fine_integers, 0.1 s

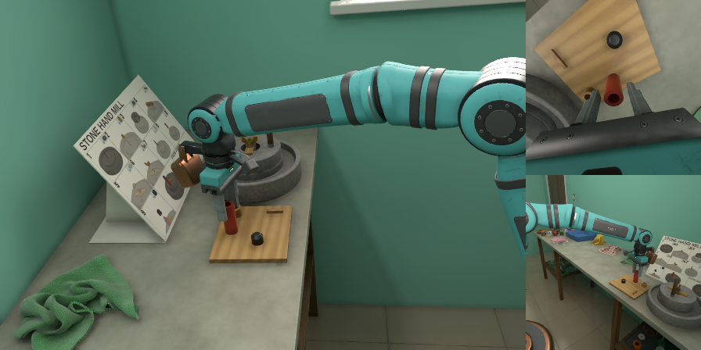R 815 -91 75, 0 0 -100, 3 100 0, 48. Camera 305 755 736, 38 -77 -51, -92 -38 -10
81489,-9137,7545,472,31383,8,4781

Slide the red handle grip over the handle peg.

81471,-9189,7043,471,31377,19,4781
